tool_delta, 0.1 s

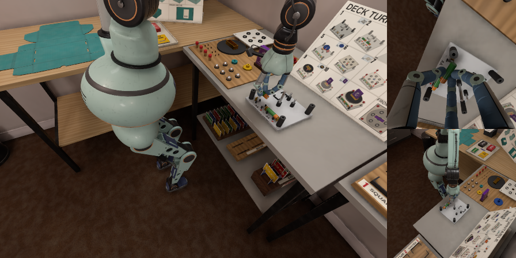R 257 408 515, 0 100 1, 90 -1 45, 7, tips 0 -21 147, 6 4 146, -5 4 147. Base. Camera 1278, 1 77 64, 100 -2 0

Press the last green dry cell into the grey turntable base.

R494500517500499500493t500509496i492495495m510494493 B500500500
